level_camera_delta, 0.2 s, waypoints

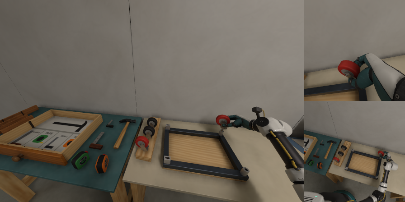R 471 432 516, -68 64 36, 47 0 88, 30, tips 15 26 124, 23 71 125, 6 71 125, -11 43 56, -22 41 51. Base. Camera 572, 0 47 88, 100 -1 0

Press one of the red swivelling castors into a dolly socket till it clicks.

R500501499500500500485t503524493i499487497m500488496r500500500l500500500 B500500500
